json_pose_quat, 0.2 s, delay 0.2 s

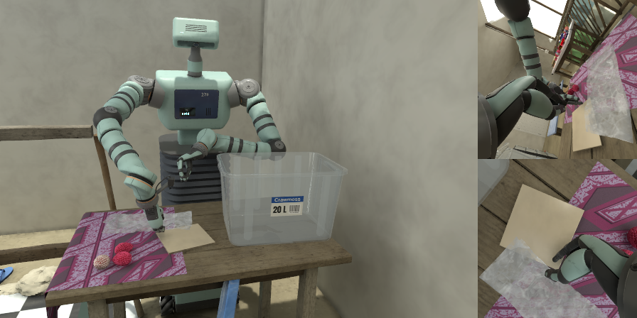R 536 -172 647, -79 24 -56, 58 2 -81, 9, tips 12 24 105, 13 55 106, 6 36 62. L 412 -87 754, 50 -14 -85, -46 80 -40, 0, tips 11 -36 103, 18 -43 106, 3 -41 105. Camera 1529 -192 1109, -93 26 -24, 26 97 2
{"right": {"position": [0.536, -0.172, 0.647], "rotation": [0.401, -0.657, -0.589, 0.244], "gripper": 0.009, "thumb": [0.012, 0.024, 0.105], "index": [0.013, 0.055, 0.106], "middle": [0.006, 0.036, 0.062]}, "left": {"position": [0.412, -0.087, 0.754], "rotation": [0.228, -0.284, 0.920, -0.144], "gripper": 0.000, "thumb": [0.011, -0.036, 0.103], "index": [0.018, -0.043, 0.106], "middle": [0.003, -0.041, 0.105]}}

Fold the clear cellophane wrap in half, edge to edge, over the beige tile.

{"right": {"position": [0.526, -0.233, 0.648], "rotation": [0.408, -0.674, -0.571, 0.231], "gripper": 0.010, "thumb": [0.013, 0.024, 0.105], "middle": [0.006, 0.036, 0.061]}, "left": {"position": [0.405, -0.132, 0.753], "rotation": [0.225, -0.268, 0.936, -0.038], "thumb": [0.010, -0.037, 0.103], "index": [0.018, -0.041, 0.105], "middle": [0.004, -0.040, 0.105]}}
